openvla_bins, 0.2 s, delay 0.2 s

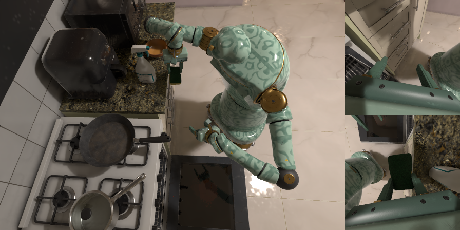R 12 -222 1035, 0 57 82, -99 13 -9, 46. L 138 62 1105, -37 -31 87, 93 -21 32, 79. Camera 1715, -8 -45 -89

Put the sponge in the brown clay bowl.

124 115 127 124 135 141 100 146 153 152 114 124 130 183
